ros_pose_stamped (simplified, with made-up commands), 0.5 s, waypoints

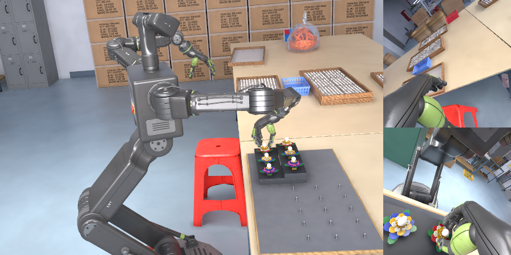R 431 -95 73, 0 0 -100, -85 53 0, 25, tips 15 27 124, 22 67 125, 4 67 125, -12 67 122, -28 69 109. L 315 457 253, 0 0 -100, -100 0 0, 96, tips 15 12 123, 21 -106 124, 4 -106 125, -13 -107 122, -28 -104 102. Base. Camera -153 -1725 815, 17 92 -35, 97 -21 -9
right_pose: {position: {x: 0.4306, y: -0.0954, z: 0.0734}, orientation: {x: -0.483, y: 0.876, z: 0.000, w: 0.000}}
right_gripper: {position: 0.0251}
right_thumb: {thumb_x: 0.0153, thumb_y: 0.0267, thumb_z: 0.1244}
right_index: {index_x: 0.0215, index_y: 0.0669, index_z: 0.1253}
right_middle: {middle_x: 0.0036, middle_y: 0.0668, middle_z: 0.1254}
right_ring: {ring_x: -0.0123, ring_y: 0.0671, ring_z: 0.1217}
right_little: {little_x: -0.0280, little_y: 0.0691, little_z: 0.1088}
left_pose: {position: {x: 0.3151, y: 0.4569, z: 0.2530}, orientation: {x: 0.707, y: -0.707, z: 0.000, w: 0.001}}
left_gripper: {position: 0.0960}
left_thumb: {thumb_x: 0.0150, thumb_y: 0.0120, thumb_z: 0.1231}
left_index: {index_x: 0.0211, index_y: -0.1056, index_z: 0.1242}
left_middle: {middle_x: 0.0040, middle_y: -0.1062, middle_z: 0.1253}
left_ring: {ring_x: -0.0126, ring_y: -0.1069, ring_z: 0.1215}
left_little: {little_x: -0.0282, little_y: -0.1044, little_z: 0.1022}
base: {forward: 0.0000, left: 0.0000, turn_left: 0.000}

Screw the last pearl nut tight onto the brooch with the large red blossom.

right_pose: {position: {x: 0.4327, y: -0.0942, z: 0.0742}, orientation: {x: -0.871, y: 0.492, z: -0.001, w: -0.001}}
right_thumb: {thumb_x: 0.0154, thumb_y: 0.0268, thumb_z: 0.1244}
right_middle: {middle_x: 0.0036, middle_y: 0.0668, middle_z: 0.1253}
right_ring: {ring_x: -0.0122, ring_y: 0.0673, ring_z: 0.1217}
right_little: {little_x: -0.0280, little_y: 0.0693, little_z: 0.1089}
left_pose: {position: {x: 0.3149, y: 0.4570, z: 0.2529}, orientation: {x: 0.707, y: -0.707, z: 0.000, w: 0.000}}
base: {forward: -0.0001, left: -0.0001, turn_left: 0.000}
